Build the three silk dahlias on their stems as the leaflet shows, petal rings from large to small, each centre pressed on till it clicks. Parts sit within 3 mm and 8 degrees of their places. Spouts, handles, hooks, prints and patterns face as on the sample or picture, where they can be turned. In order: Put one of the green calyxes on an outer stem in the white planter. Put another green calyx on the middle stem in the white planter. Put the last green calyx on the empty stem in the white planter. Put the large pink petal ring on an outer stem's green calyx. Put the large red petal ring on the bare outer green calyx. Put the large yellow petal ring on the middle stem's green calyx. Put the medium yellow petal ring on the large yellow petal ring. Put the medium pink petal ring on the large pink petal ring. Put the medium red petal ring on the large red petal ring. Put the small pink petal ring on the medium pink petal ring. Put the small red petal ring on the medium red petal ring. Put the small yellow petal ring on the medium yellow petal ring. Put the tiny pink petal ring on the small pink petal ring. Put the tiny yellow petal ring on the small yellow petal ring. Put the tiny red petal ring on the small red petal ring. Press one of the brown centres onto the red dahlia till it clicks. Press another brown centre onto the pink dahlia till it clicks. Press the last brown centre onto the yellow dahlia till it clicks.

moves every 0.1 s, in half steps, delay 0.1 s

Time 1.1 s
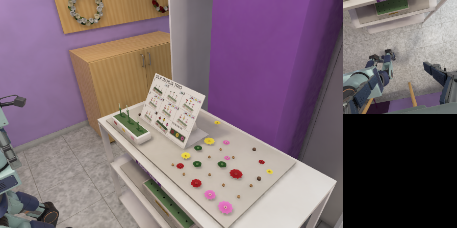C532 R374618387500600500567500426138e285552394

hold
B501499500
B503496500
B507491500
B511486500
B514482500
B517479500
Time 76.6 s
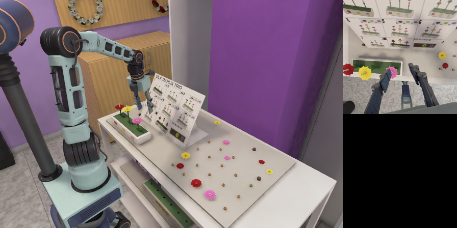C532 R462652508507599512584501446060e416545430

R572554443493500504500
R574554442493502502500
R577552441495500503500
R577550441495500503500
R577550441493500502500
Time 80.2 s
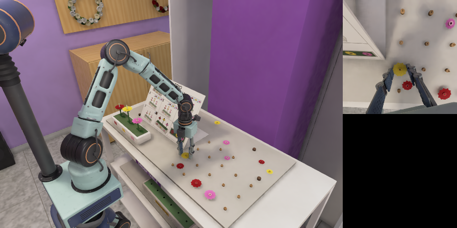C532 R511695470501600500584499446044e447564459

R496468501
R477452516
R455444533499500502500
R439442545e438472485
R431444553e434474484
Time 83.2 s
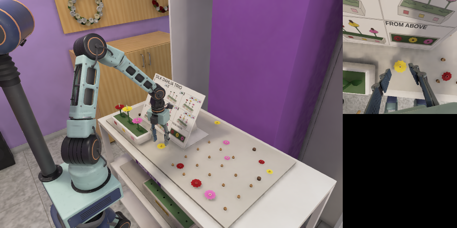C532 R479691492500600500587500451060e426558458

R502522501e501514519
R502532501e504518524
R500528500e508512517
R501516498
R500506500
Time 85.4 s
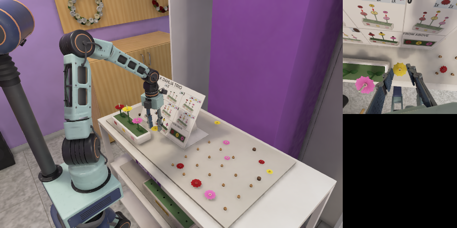C532 R471671501501600500586499449044e418553450

R442434552500504500500
R433440552
R432444551499502502500
R425452552499502502500
R421462551
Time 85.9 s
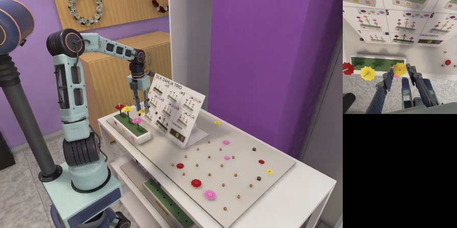C532 R456655514501600500585499447044e411551446

R421474553500502500500
R427486552e468514524
R442502542
R458514530
R479510515
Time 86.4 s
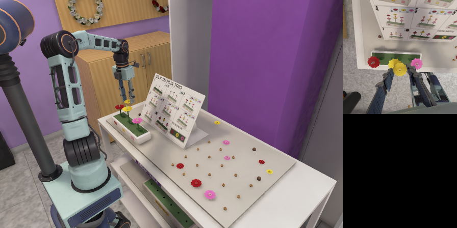C532 R434647529501600499584499446044e404553450

R495504505
hold
hold
R499512502
R499524502
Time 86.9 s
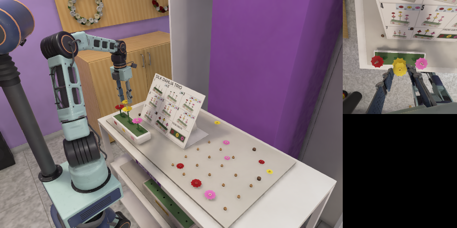C532 R432649531500600500584500446044e403554451

R499528502
R500522500
R500512500
hold
hold
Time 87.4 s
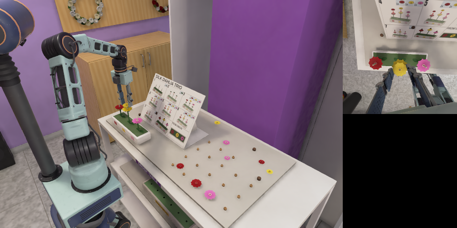C532 R431654531500600500584500446044e403555453

R500518500
R500534500500500500512
R500526500
hold
hold
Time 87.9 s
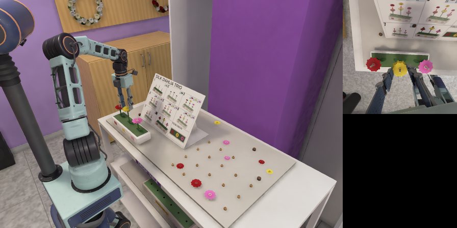C532 R431659531500600500584500446050e402556455

R500496500
R500472500
R504448495500500500504
R528452466
R554472434
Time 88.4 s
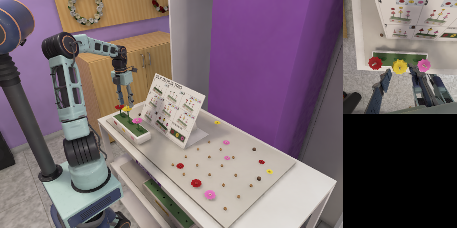C532 R431655531500600500584500446058e403555452

R569488418e529472442
R571496416e528476444
R569504416500500500500e532478447
R572508414
R571510416
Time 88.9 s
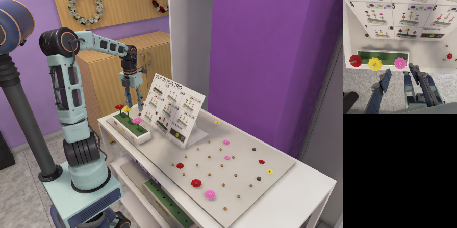C532 R449650510500600501584500446060e412547436

R571510416
R572514414
R569518416
R568522419
R568528419
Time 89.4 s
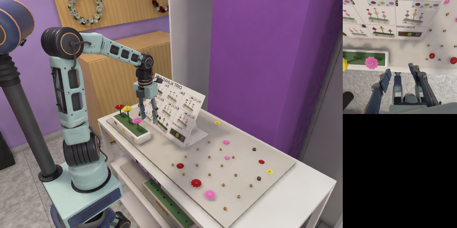C532 R469653486500600501584501446060e420544424

R566534419
R566538421
R565540423e512508539
R565540423500500500500e518512549
R568538421
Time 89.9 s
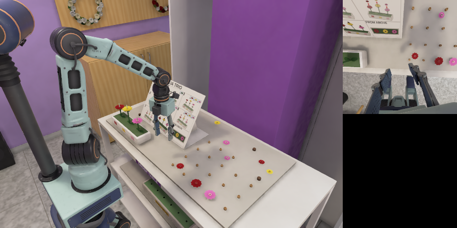C532 R488663464500600501584501446060e423545428

R568534419
R569532418
R566532419
R568532421
R568532419
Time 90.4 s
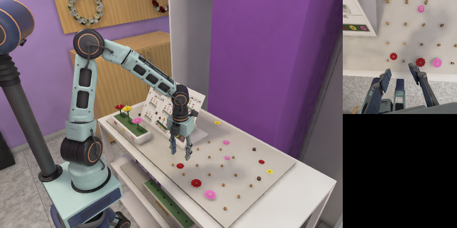C532 R505671444499600501584501446060e436550439

R568534419e575532513
R566536421e577536507
R565538423e578536497
R562538428e574536490
R548534441e560532488
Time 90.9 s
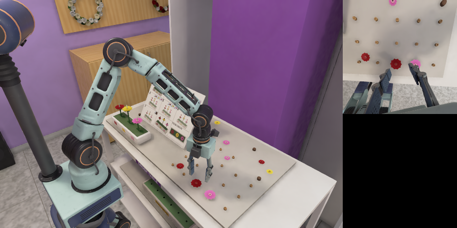C532 R523681422499600501584501446060e458560441

R532528459e543524489
R516516480e520512495
hold
hold
R500498500
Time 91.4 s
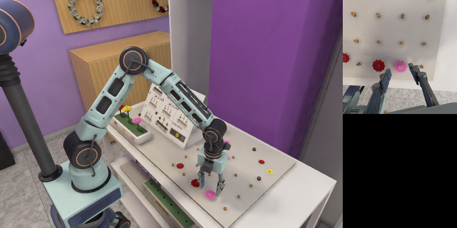C532 R533689411499600501584501446060e469566439

R502500499501500498500
hold
R500510500
R502526499498500499500
R502534499
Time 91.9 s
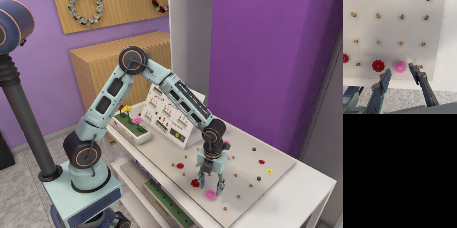C532 R533689411501600501584500446060e469566438

R500526500
R498514499
R500504500
hold
R500500500500500500480
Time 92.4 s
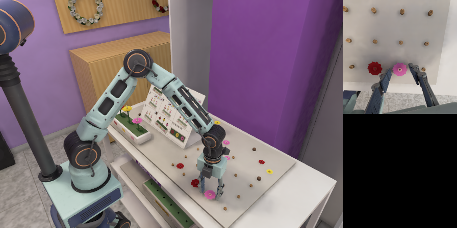C532 R533695410501600500584499446060e472568439

hold
hold
hold
hold
hold
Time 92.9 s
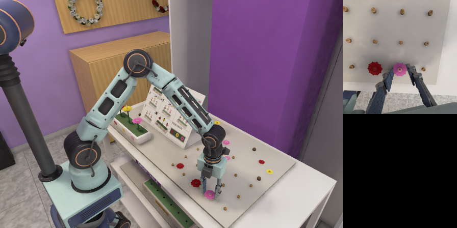C532 R533695410501600500584499446044e472568439

R500500500500500500495
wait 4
R500484500
R497468503
R478456525
R459454551e438466520
R444454567
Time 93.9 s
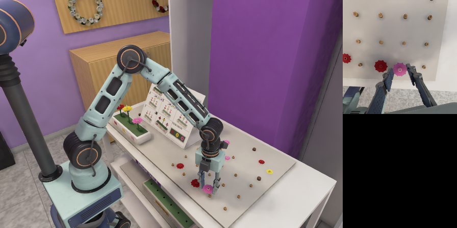C532 R530688414501600500584499446044e467564439

R435458575
R435462577
R432464580e422468503
R431466582e424472497
R431468582
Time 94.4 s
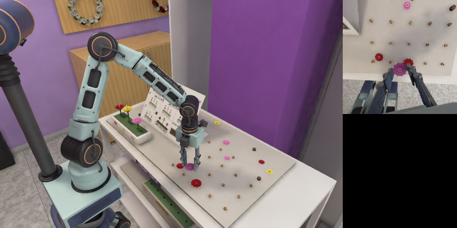C532 R512676435501600500584499446044e444553442

R432468581
R431470582
R432472581499500504500
R431472582
R431470582e466490474
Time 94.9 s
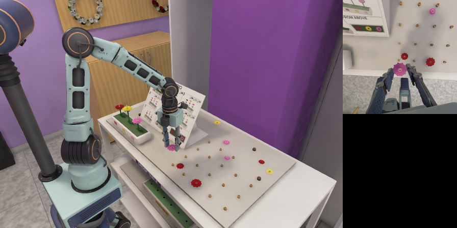C532 R493668458500600499584499446044e427547435

R432470581e471494477
R431472582e478496481
R431472582e482496489
R431474582e481498501
R431476582
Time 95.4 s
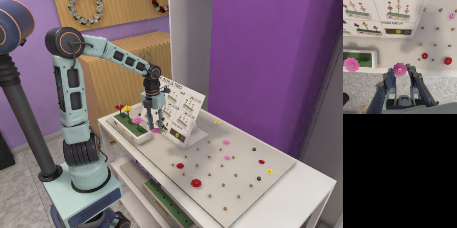C532 R474660480500600499584499446044e419545429

R431480584
R431482584
R431486582
R435492577
R447502564e470516539
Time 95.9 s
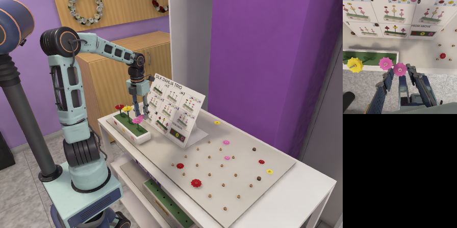C532 R455655503500600499584499446044e413547435

R462508545
R481506524
hold
R500500500
hold
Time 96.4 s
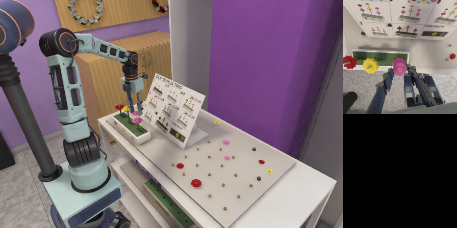C532 R448656511500600499584500446044e408550442

R500502500
R500512500
R499524502501500498500
R501526502
R500522500
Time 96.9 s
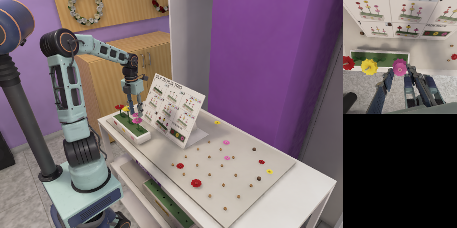C532 R447659512500600500584500446044e407550443

R501512498
hold
R500500500
hold
R500502500
R500518500
R500532500500500500512
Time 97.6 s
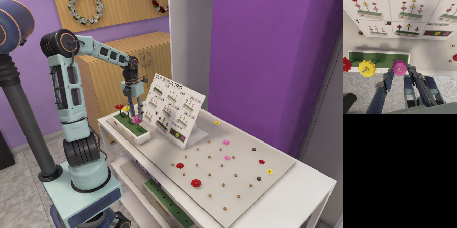C532 R448662512500600500584500446044e407551445

R500524500
hold
R500500500
R500496500
R500472500
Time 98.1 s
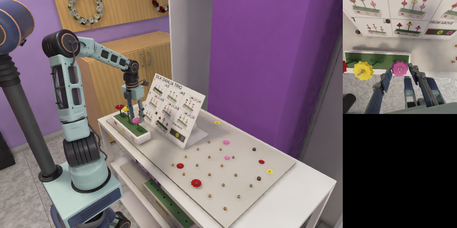C532 R448666512500600500584500446056e407552447

R504446495500500500504
R523442471
R546450447
R561470430e530480444
R565488423e529484450
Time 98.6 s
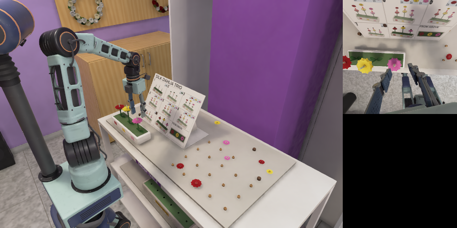C532 R453655506500600500584500446056e411547437

R566506421500500500500e526488460
R568518419
R565528423
R563536424
R562540426
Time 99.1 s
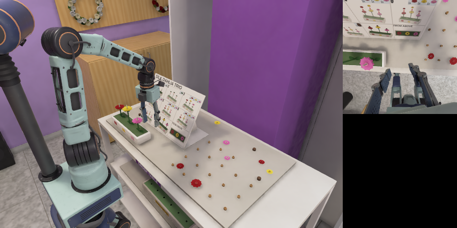C532 R471657484500600501584501446060e418545427

R562542426
R562540428
R562538428
R565536425
R565534425501498498500e537516539
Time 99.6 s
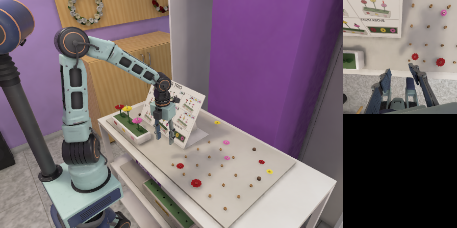C532 R487666466500600501584501446060e424546433

R565534423
R565534425
R564536427
R562538426
R559540429
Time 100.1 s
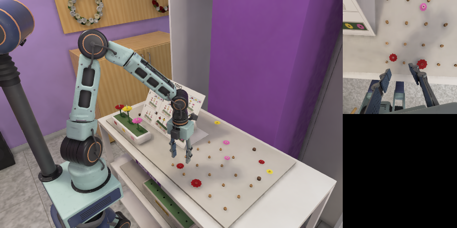C532 R505676445500600501584501446060e438552442

R556540433
R544538446
R529530463e542524506
R516516482
hold
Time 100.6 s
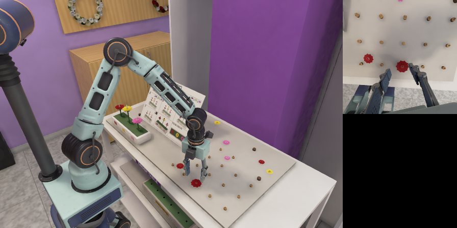C532 R520688427500600501585501447060e456560444

hold
hold
R500518500
R501534498498500499500
R501532498
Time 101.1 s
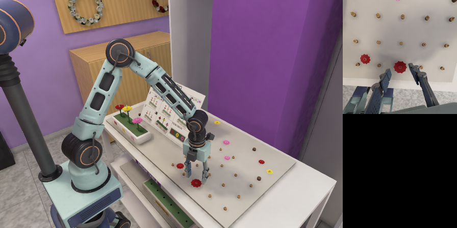C532 R520690426501600501585500447060e458561444

R498520499
hold
R500502500
hold
R500500500500500500480
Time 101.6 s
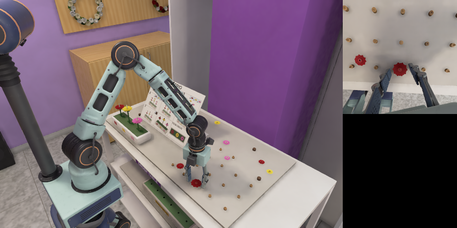C532 R520695426501600500584499447060e460563445

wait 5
R500500500500500500495
hold
hold
hold
hold
R500486500
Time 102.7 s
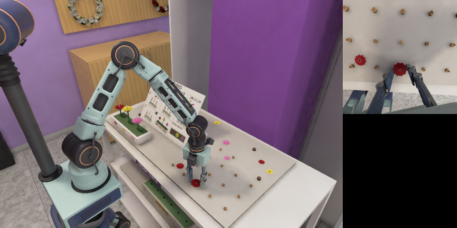C532 R520695426501600500585499447044e460563445

R497468503
R478456525
R459454549
R446454566e424470506
R438458574499500502500
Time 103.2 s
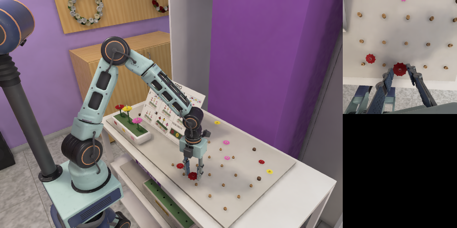C532 R517688429501600500584499446044e451557444

R435462577
R435464577
R434466579
R434466579e443484482
R434468579e449488482
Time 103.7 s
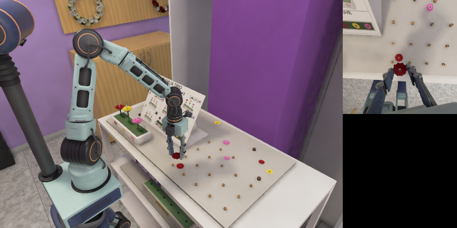C532 R498675452501600500584499446044e430550440

R434470579499500502500
R434470579
R434472581
R434474581
R432474581
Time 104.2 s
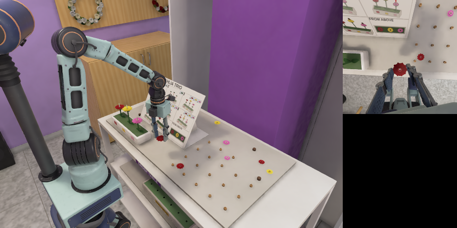C532 R480667474501600499584499446044e419547435

R432472581e473502507
R434472581
R434470579
R434468579
R434468579
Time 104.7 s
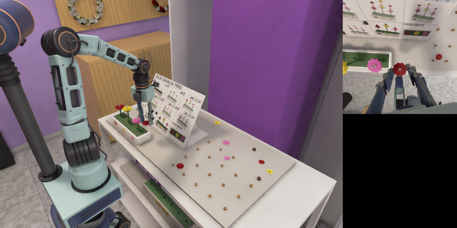C532 R461659496501600499584499446044e412547437

R436468580e468516533
R436468582
R434472579500502500500
R432478581
R432486581
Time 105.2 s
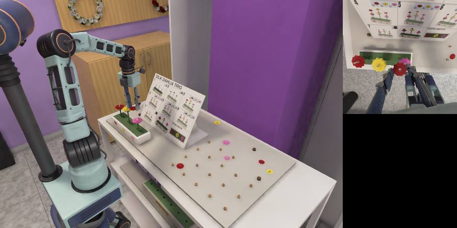C532 R444651516500600499584499446044e403552445

R433496583
R434506581e468540555
R434520579e468544555
R440528574e475546553
R455532558
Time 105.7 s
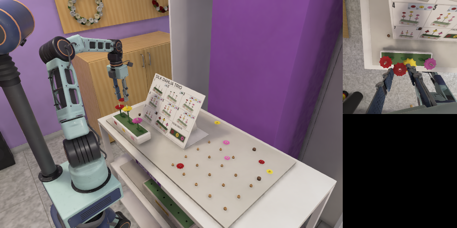C532 R425650539501600498584499446044e395562460

R468530539
R484516518
R496504505
hold
hold
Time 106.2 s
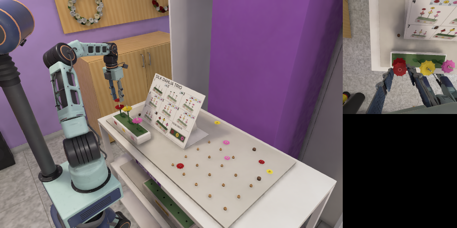C532 R415656550500600499584499446044e392569467

R499506502502500501500
R499512504
R499514502
R500514500
R500516500
